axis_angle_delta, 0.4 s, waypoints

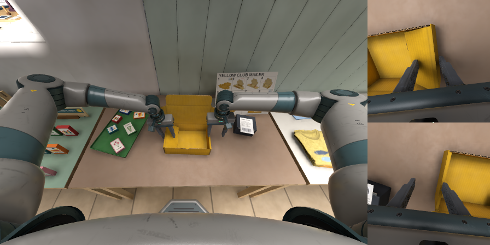R 523 -185 913, 0 -5 -100, 2 100 -5, 71. L 529 91 886, -1 -19 -98, 3 98 -19, 54. Base. Head 0 53. Camera 126 -1 1548, 60 0 -80, 0 -100 0

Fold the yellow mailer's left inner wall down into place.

right position: 0.0 0.0 -1.4; rotation: -0.97 0.17 -0.17 1.7; gripper: 7.2
left position: 0.2 -0.4 -3.2; rotation: 1.00 -0.02 0.00 11.1; gripper: 5.4
base: 0.0 0.0 0.0
head: 0.1 0.0
